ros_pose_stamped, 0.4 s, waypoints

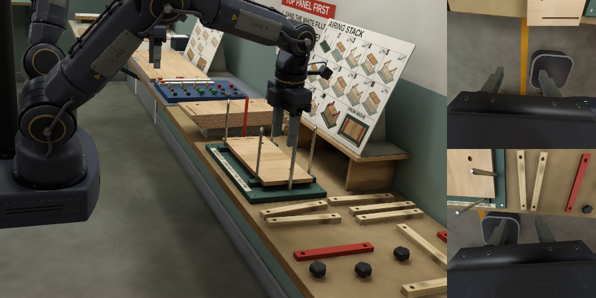R 564 -257 205, 3 4 -100, 15 -99 -3, 50. L 401 387 227, 0 0 -100, -1 -100 0, 66. Base. Camera 39 -1291 606, 32 88 -36, 95 -32 8
right_pose: {position: {x: 0.5637, y: -0.2571, z: 0.2050}, orientation: {x: -0.997, y: -0.076, z: -0.018, w: 0.018}}
right_gripper: {position: 0.0499}
left_pose: {position: {x: 0.4009, y: 0.3873, z: 0.2273}, orientation: {x: -1.000, y: 0.002, z: 0.001, w: 0.001}}
left_gripper: {position: 0.0660}
base: {forward: 0.0000, left: 0.0000, turn_left: 0.000}

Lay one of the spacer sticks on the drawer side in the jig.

right_pose: {position: {x: 0.5846, y: -0.2557, z: 0.1275}, orientation: {x: -0.997, y: -0.077, z: 0.000, w: 0.000}}
left_pose: {position: {x: 0.4011, y: 0.3874, z: 0.2272}, orientation: {x: -1.000, y: 0.003, z: 0.001, w: 0.001}}
base: {forward: 0.0000, left: -0.0002, turn_left: 0.000}
